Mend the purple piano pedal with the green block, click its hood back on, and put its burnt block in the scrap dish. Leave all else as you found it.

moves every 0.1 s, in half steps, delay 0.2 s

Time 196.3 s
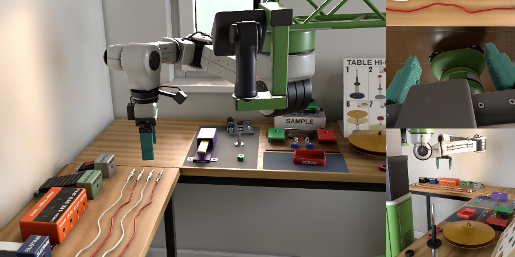C521 R466610511500600500498500600094e501562585

hold
B501505498
B504517493
B508531487
B511542482
B513548480
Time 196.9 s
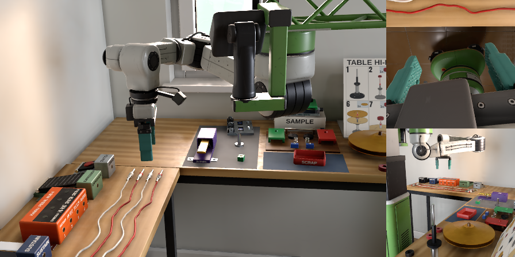C521 R465610508500600500499500600094e501562583

B513547480
B510540483
B507527489
B503512495
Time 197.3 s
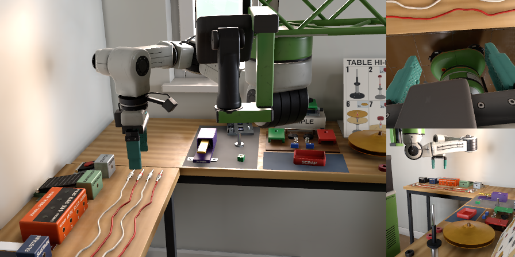C521 R460610497500600500505500600094e501562570

hold
hold
hold
R509504520500508500500
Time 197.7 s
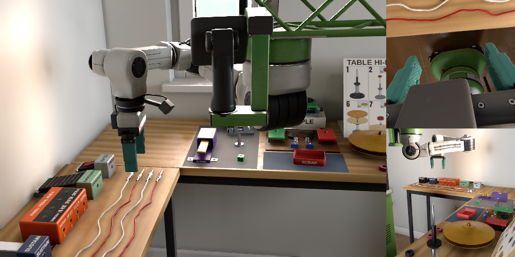C521 R459610495500600500507500600094e501562565

R519512545500518500500
R527518571500526500500
R533522586500532500500
R540524596500538500500
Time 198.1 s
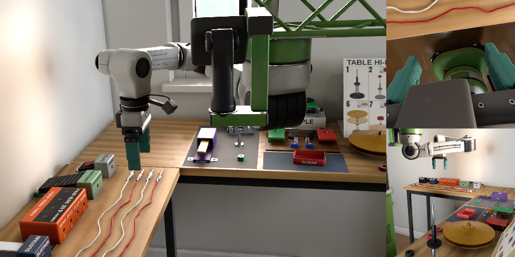C521 R462612501500600500515500599094e506563568

R540524599500538500500
R540524599500538500500
R540524599502538499500
R540524599502538499500
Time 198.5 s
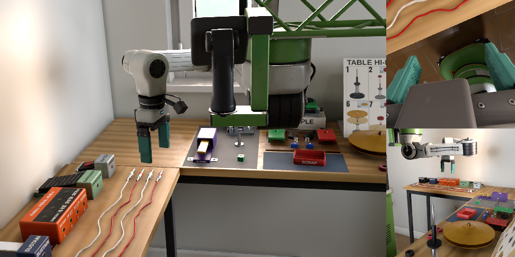C521 R470617522500600499541501591094e530568574

R538524600500538500500
R540524599500538500500
R540522599502538499500
R540522599502538499500
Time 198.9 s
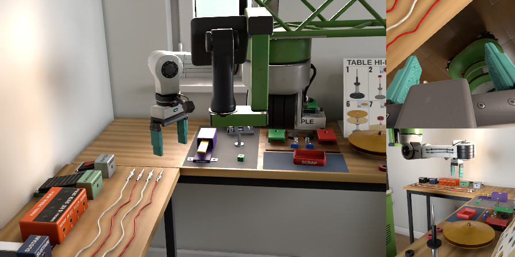C521 R479623543500600499565501576094e553573573

R538522600500538500500
R540522599500538500500
R540520599503538501500
R540520599503538501500
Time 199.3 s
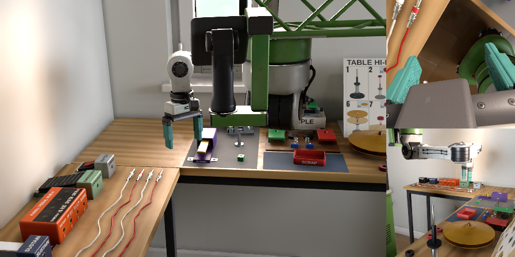C521 R488628565500600499584500554094e568575570

R540520599500538500500e522516490
R538520600500538500500
R538520600502538499500
R540518599502538499500
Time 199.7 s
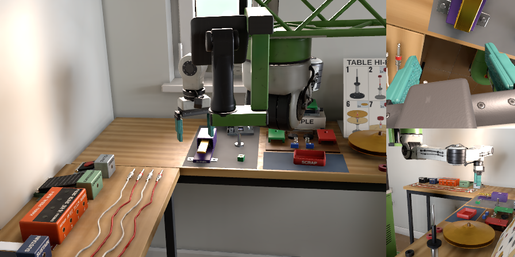C521 R497632586500600499596500528094e576578567

R540518599503536501500
R535516593501534502500
R531514583500530500500
R524510566502524499500
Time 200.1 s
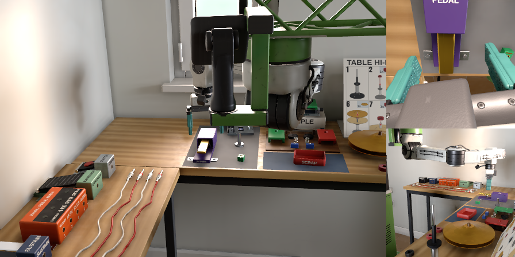C521 R505636607500600500600500501094e577579566

R518506546502518499500
R510502525503510501500
hold
R498500501500500500500
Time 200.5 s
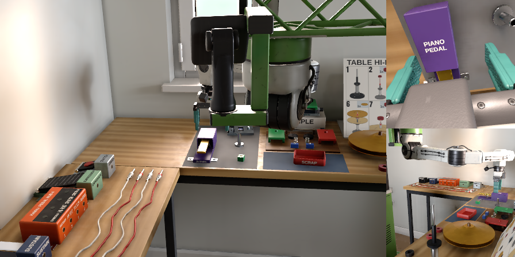C521 R511639620500600499599500484094e574580567

hold
hold
R480514509500500500481
R462532519
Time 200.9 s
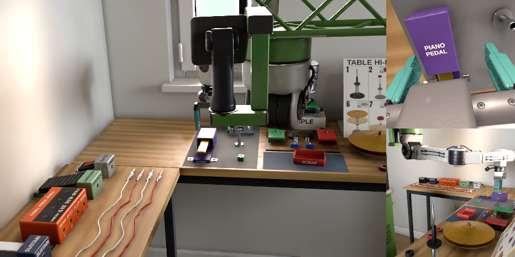C521 R511639621500600500599500483094e574580568

R470552513
R492558506
R499544503
R500522500501500502467
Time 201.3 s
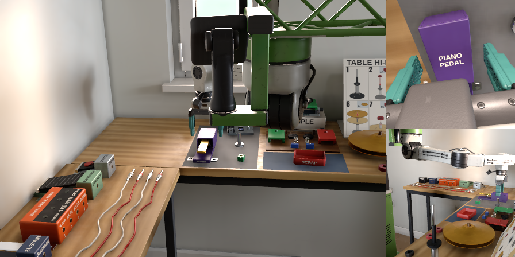C521 R505647623500600499599499483086e567583569

R502508499
R502504499
hold
hold
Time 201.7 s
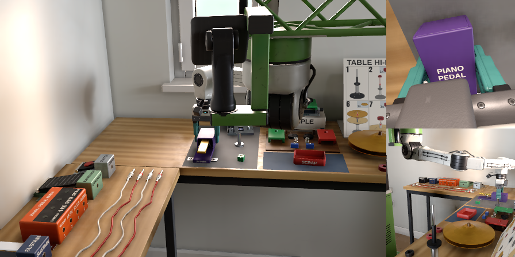C521 R506651624500600500599500483062e567586569

R499492498500500500490
R499480498500500500490
R499464498500500500490e503490501
R500462500
R500462500
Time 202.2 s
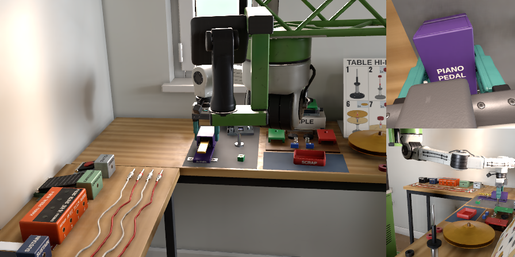C521 R505649623500600500599500483062e567585569

R500466500
R500480500
hold
hold
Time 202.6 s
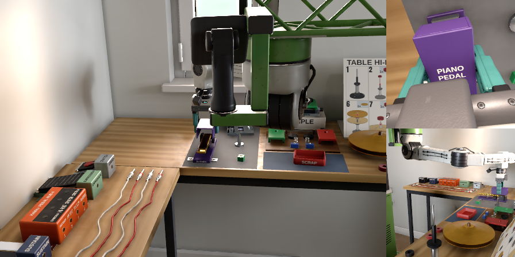C521 R505642623500600500599500483062e568582569

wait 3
R470498499
R438500499
R417504499
R415512501
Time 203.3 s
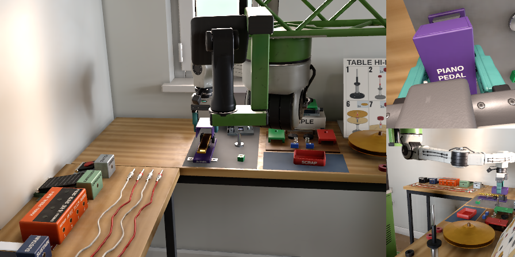C521 R503641623500600500599500483062e566581570

R424526499
R444542500
R470548499
R490548500
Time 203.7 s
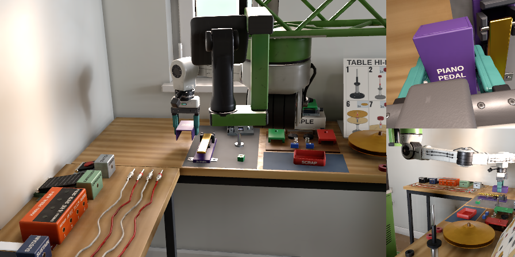C521 R486644624500600499599500483062e551582573

R500532500
R502518499500500500513
hold
hold
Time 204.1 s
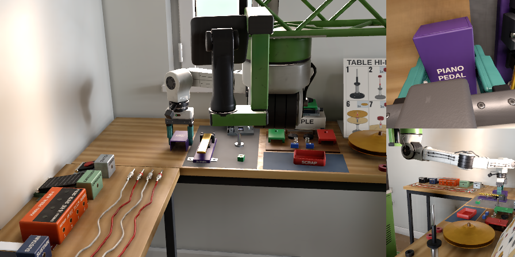C521 R482654624500600500599500483062e546587573

hold
hold
hold
hold
